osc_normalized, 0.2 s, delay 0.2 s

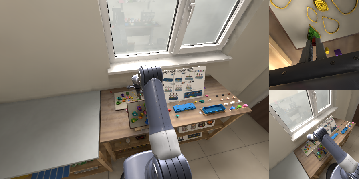R 630 -19 54, 0 -14 -99, 100 2 0, 11. Base. Camera 22 139 785, 69 -12 -71, -17 -98 0

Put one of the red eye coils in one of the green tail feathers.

[0.000, 0.008, -0.017, 0.000, 0.000, 0.000, 0.97, 0.000, 0.000, 0.000]
